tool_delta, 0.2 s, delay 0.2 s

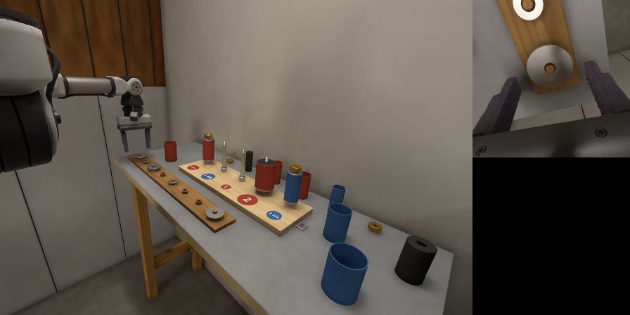R -371 272 799, 0 100 0, -78 0 -63, 70. Base. Camera 327, 2 35 94, 100 -4 0

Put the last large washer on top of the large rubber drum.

R501498521
